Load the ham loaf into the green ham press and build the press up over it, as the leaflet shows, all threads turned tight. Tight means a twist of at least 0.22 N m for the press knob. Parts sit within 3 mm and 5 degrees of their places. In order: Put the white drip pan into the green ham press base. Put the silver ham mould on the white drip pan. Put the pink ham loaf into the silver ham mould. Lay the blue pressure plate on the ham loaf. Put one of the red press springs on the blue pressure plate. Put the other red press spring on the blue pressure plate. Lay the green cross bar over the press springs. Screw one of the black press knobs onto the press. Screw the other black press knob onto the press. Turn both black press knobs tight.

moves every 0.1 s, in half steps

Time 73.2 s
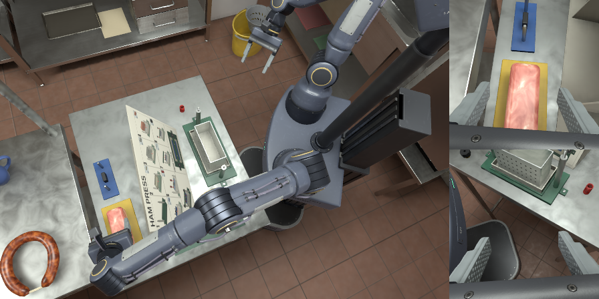C569 R548718415468577445413500550080e623621430 L432740271475576559592500539080e511671273

L503496501
hold
hold
L503514501
L505532502500500500486
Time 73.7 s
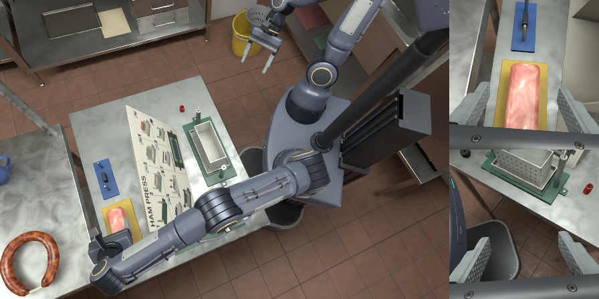C569 R548718415468577445413500550080e623621430 L432741271475576559592500539080e511671273

L505550502
L503560501
L503558501
L503548501
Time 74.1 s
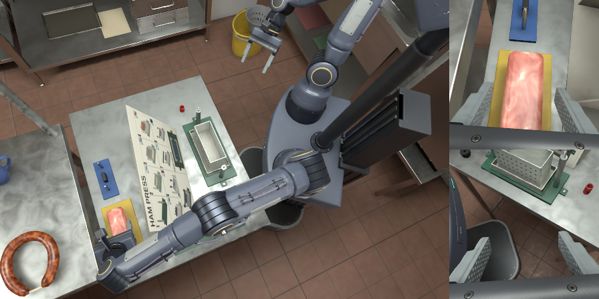C569 R548718415468577445413500550080e623621430 L432753271475576560592500539067e510678272

L503534501
L503522501
L503510501
L503502501500502500500
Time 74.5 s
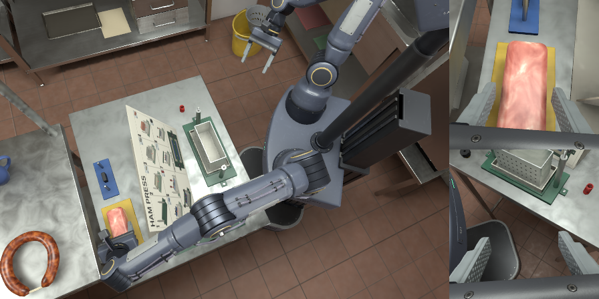C569 R548718415468577445413500550080e623621430 L432759271475576559592500539066e509681271

hold
L503498501500500500475
hold
hold
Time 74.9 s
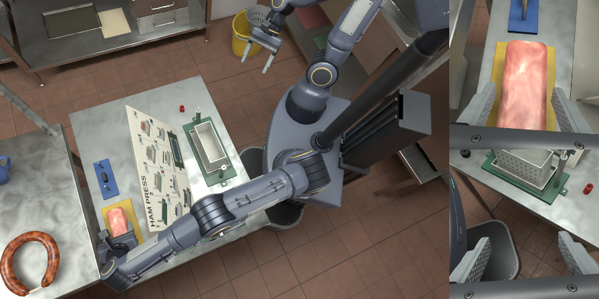C569 R548718415468577445413500550080e623621430 L432759271475576560592500538066e509681271

hold
hold
hold
hold
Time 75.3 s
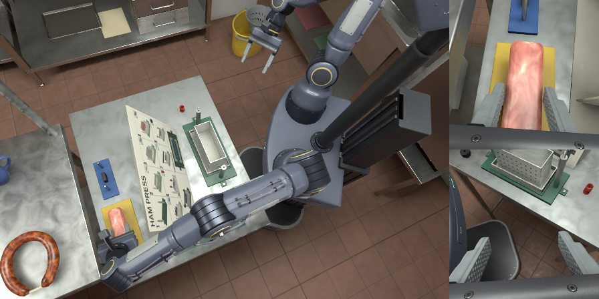C569 R548718415468577445413500550080e623621430 L432759271475576560592500538045e509681271

hold
L503478501
L503454501
L501418502
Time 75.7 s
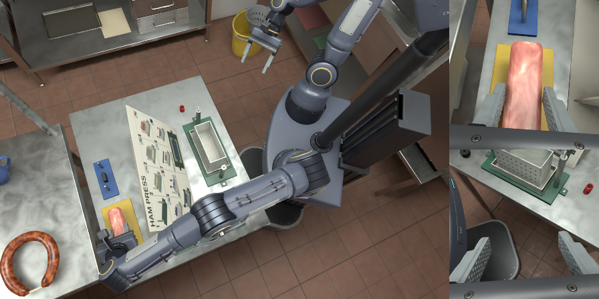C569 R548718415468577445413500550080e623621430 L432755271476577560592499538044e509679271

L503394501
L502378499e513448513
L500374500
L493368504
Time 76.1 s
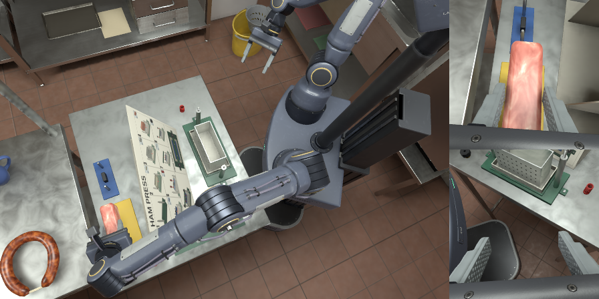C569 R548718415468577445413500550080e623621429 L432732271476577559592500538044e513667274

L491372504
L496376511
L508378521
L530388537
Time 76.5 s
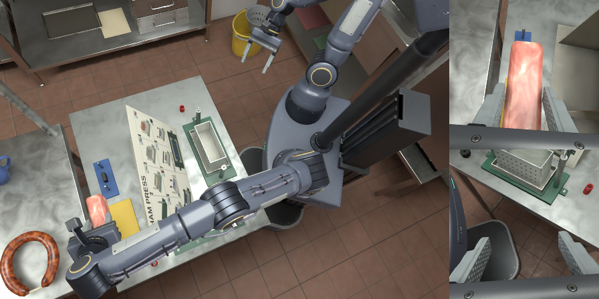C569 R548718415468577445413500550080e623621429 L431706273476577559592499538044e515662275

L550396551
L571424565
L585444576
L590468578
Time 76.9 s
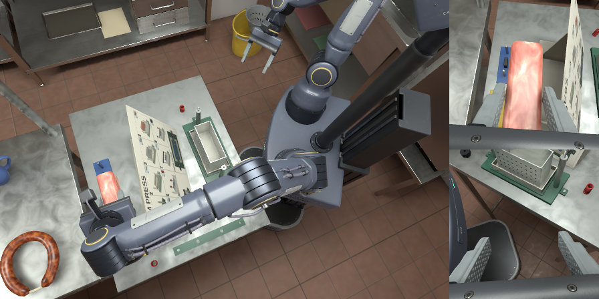C569 R548718415468577445413500550080e623621429 L444690286475577559592500539044e530638283

L593482583
L595496582
L592506581
L591516584502500499500
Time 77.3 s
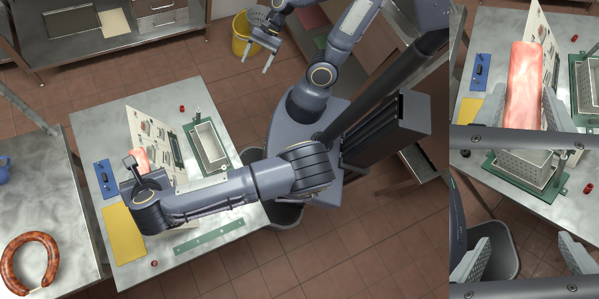C569 R548718415468577445413500550080e623621429 L464689304475577559592500539044e553624286

L589522583
L588528581
L586532582
L585540580
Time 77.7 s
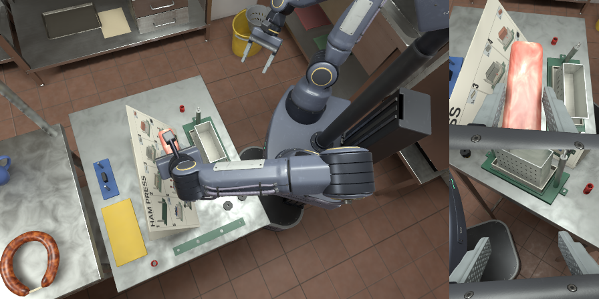C569 R548718415468577445413500550080e623621430 L482696322475576559592500539044e569621282

L582546579
L575552574
L573560575
L567570571
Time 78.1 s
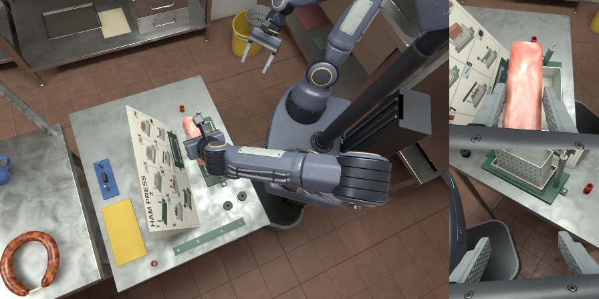C569 R548718415468577445413500550080e623621430 L498708339475576560592500539044e574621280

L560576566
L546578555
L534578541
L520566521
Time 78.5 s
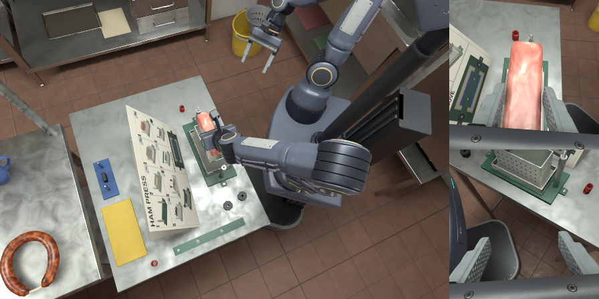C569 R548718415468577445413500550080e623621430 L508726352475576560592500539044e563621286

L508544507
L502520499
L502506499
hold
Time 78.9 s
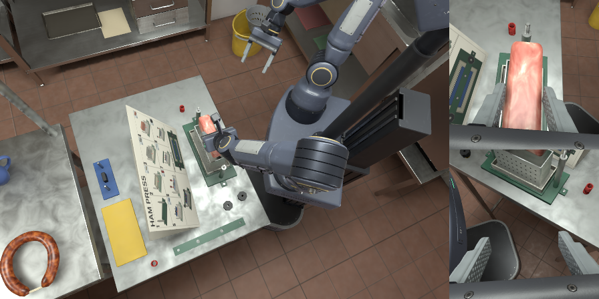C569 R548718415468577445413500550080e623621430 L509732353475576560592500539044e556623287

hold
hold
hold
L503496496
L503498496
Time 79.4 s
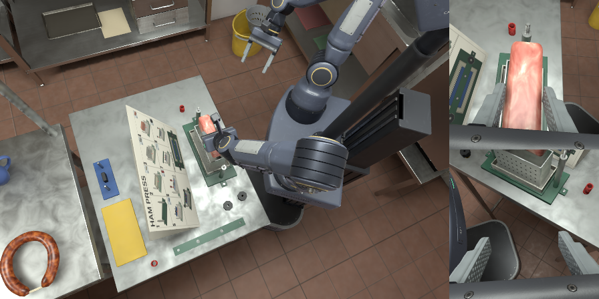C569 R548718415468577445413500550080e623621430 L509732353475576560592500539044e555623287

hold
hold
hold
L502504499
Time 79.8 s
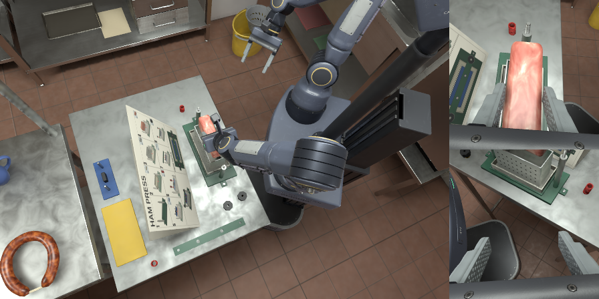C569 R548718415468577445413500550080e623621430 L509733353475576560592500539044e555623287

L502516499
L504524498e467510505
L504526498e465512506
L504530498e462516508
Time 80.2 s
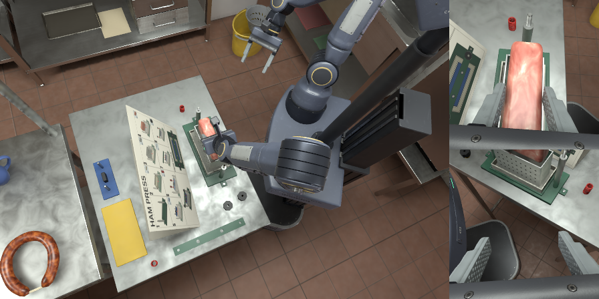C569 R548718415468577445413500550080e622620430 L509739353475576560592500539044e549625288

L504532500e462518514
L504532500e463516521
L504532500e463516525
L504528498e470516524
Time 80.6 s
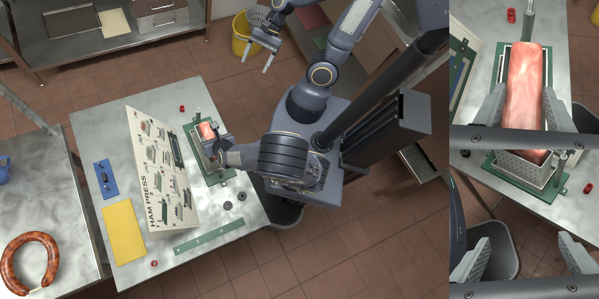C569 R548718415468577445413500550080e622620430 L509746353475576560592500539044e540629292

L502522499e474514520
L502510499e487508511
Le496502502
L504496498
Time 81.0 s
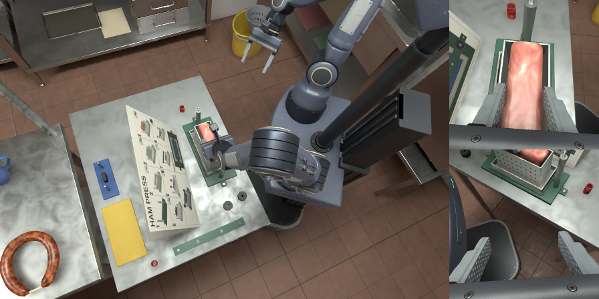C569 R548718415468577445413500550080e622621430 L509749353475576560592500539044e537630295

hold
L502500499500498500522
hold
hold
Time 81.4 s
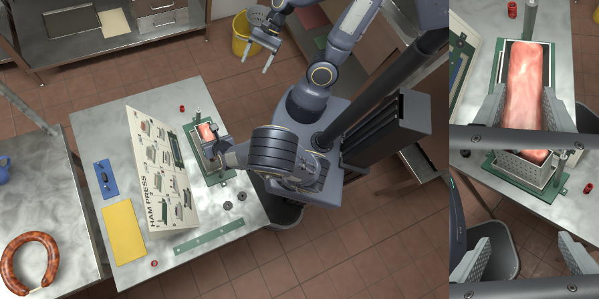C569 R548718415468577445413500550080e622620430 L509749353475577559592500540044e536630296

hold
hold
hold
L502498499
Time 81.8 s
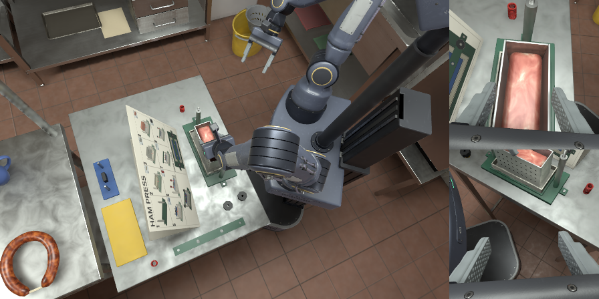C569 R548718415468577445413500550080e622620430 L509749353475576559592500540066e536630296

L501486497
L500472496500502500500
L487464484
L470464468
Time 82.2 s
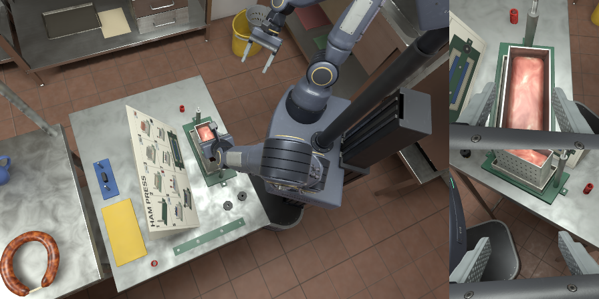C569 R548718415468577445413500550080e622620430 L507743351475576560592500539066e541628290

L453466452
L445466445
L444470447
L445470454498500501500
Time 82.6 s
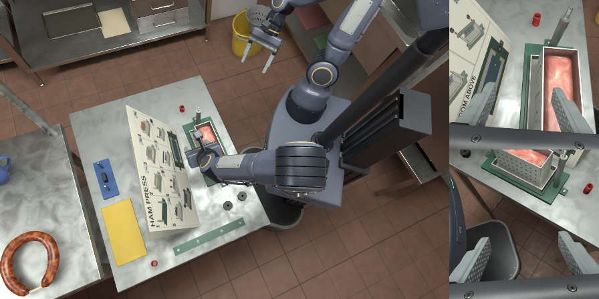C569 R548718415468577445413500550080e622620430 L495736340475576560592500539066e548626286

L458474470
L471478483
L485486492
hold
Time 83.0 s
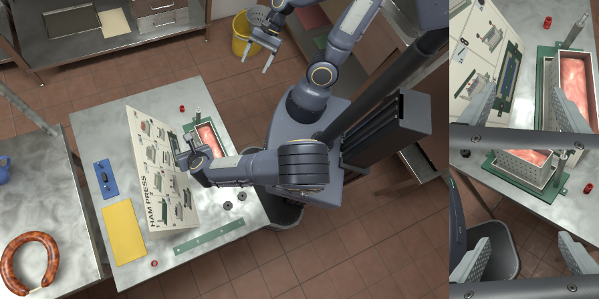C569 R548718415468577445413500550080e622620430 L489733336475577559592500539066e549625287

hold
hold
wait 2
B501499503
B502496511
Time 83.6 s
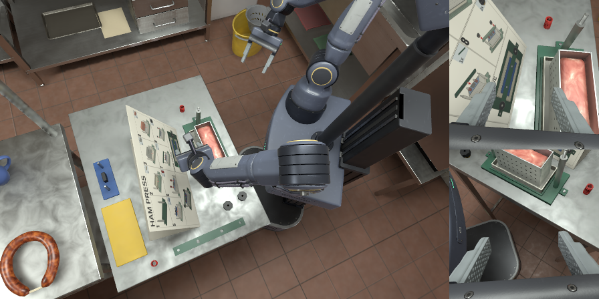C569 R548718415468577444413500549080e622620430 L489733336474577559592500539066e549625287

B504492521
L501498502 B507489531
B509486540
B510483548
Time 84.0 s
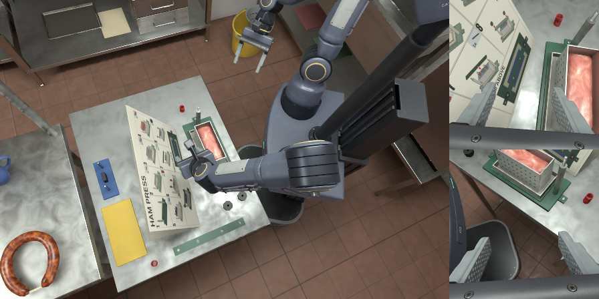C569 R540718414474577442408500540080e614620435 L489733329469577556587500549066e553625287

B512481555
B514479562
B515477568
B517474574
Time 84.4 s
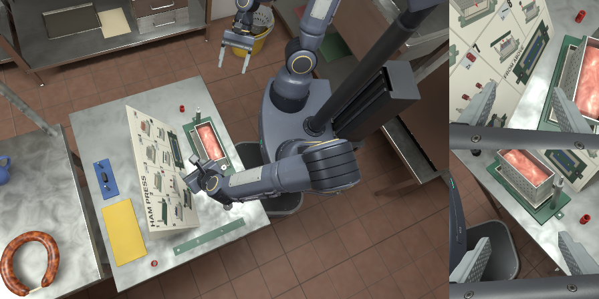C569 R525718410486577438402500522080e595620445 L492733317458577549576500565066e563625288

B517474576
B518473578
B518473580
B519472581
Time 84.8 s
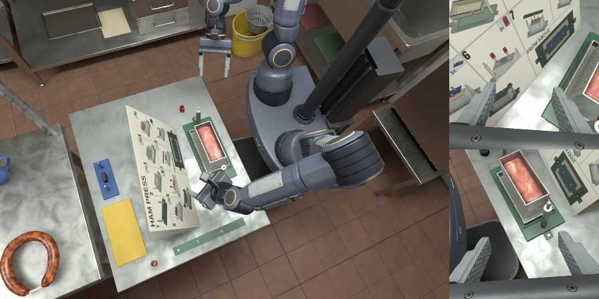C569 R508718402501577436400500498080e568620452 L498732303448577538559500581066e574625291

B518473580
B518473580
B517474577
B516475571
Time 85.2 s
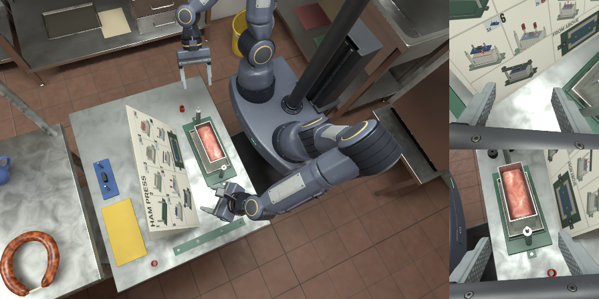C569 R495718389516577438403500475080e540620452 L508733292441577525538500592066e584625297

B515477565
B514479561
B512482553
B510485545
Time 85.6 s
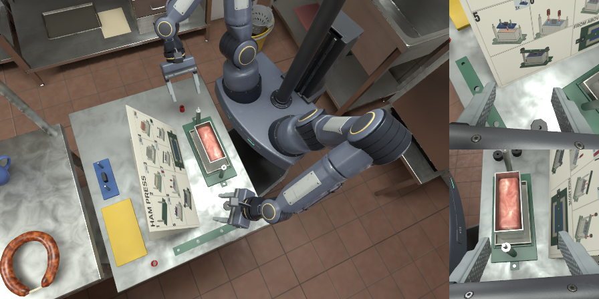C569 R486718378527577442409500458080e519620447 L516733284437577514522500598066e591625304

B507488535
B505491527
B504493518
B502497509
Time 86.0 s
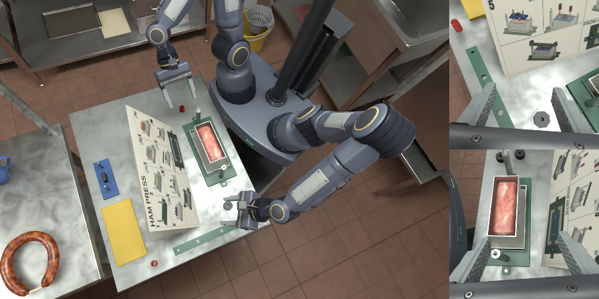C569 R484718373531577444412500452080e510620444 L520732282436577509515500599066e594625307

hold
hold
hold
hold
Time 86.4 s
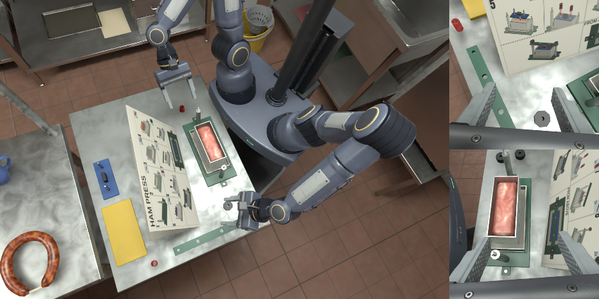C569 R484718373531577444412500452080e510620444 L521732282436577509515500599066e594625307

R487488493
R470474481
R450462463
R435454446
